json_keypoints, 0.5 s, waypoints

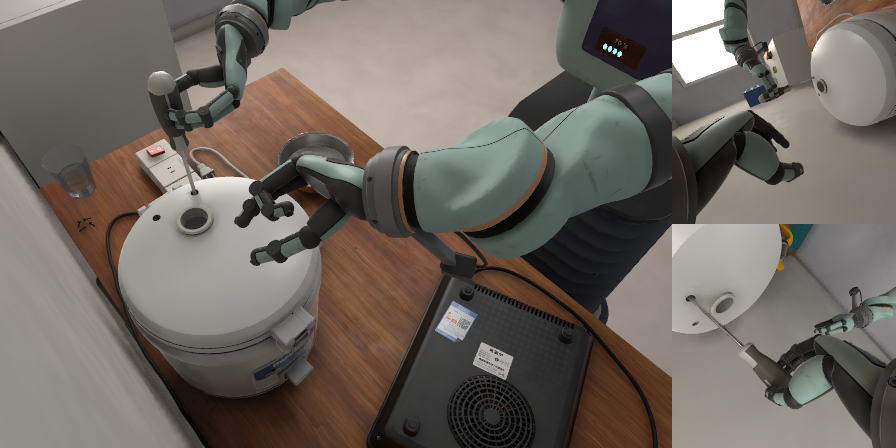R 683 -273 391, 99 -14 -9, 14 99 -5, 23, tips 13 21 104, 19 57 105, 5 56 105. L 723 -46 427, 85 -25 -47, 28 96 0, 15, tips 13 -20 104, 13 -59 105, 5 -37 62. Camera 834 185 778, -39 -45 -80, -76 65 1
{"right": {"points": [564.2, -256.5, 401.6, 679.5, -294.9, 392.3, 685.5, -251.9, 390.3], "thumb": [12.7, 20.6, 104.1], "index": [19.3, 57.1, 105.0], "middle": [4.9, 56.3, 105.0]}, "left": {"points": [621.1, -16.6, 483.5, 727.9, -29.5, 427.4, 717.9, -63.5, 427.4], "thumb": [12.8, -19.9, 104.4], "index": [12.6, -59.0, 105.0], "middle": [5.0, -36.8, 62.5]}}

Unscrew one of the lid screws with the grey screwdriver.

{"right": {"points": [570.6, -239.5, 406.1, 681.7, -285.7, 394.9, 689.4, -257.6, 393.3], "thumb": [15.3, 35.5, 100.3], "index": [18.8, 49.8, 103.1], "middle": [4.8, 49.1, 102.3]}, "left": {"points": [621.6, -16.2, 483.1, 728.4, -28.9, 426.9, 718.3, -63.2, 426.9], "thumb": [13.0, -19.9, 104.4], "index": [13.2, -58.9, 105.5], "middle": [4.9, -36.2, 62.0]}}
